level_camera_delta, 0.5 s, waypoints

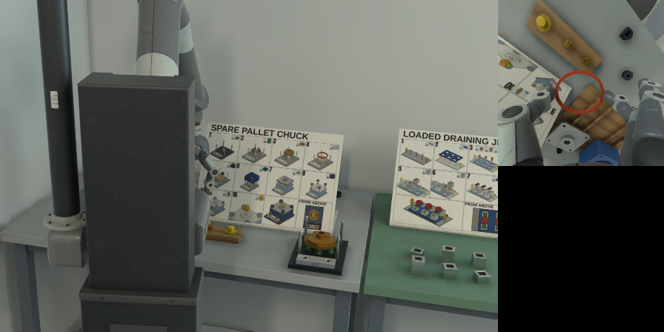R -153 713 1753, -2 100 1, -91 -2 -41, 86, tips 0 -58 176, 30 106 171, 0 51 178, -30 102 173. Base. Camera 1575, 1 34 94, 100 -3 0

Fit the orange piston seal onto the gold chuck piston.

R631486444499533499486t500505500i500500500m500492500r500498500 B500500500
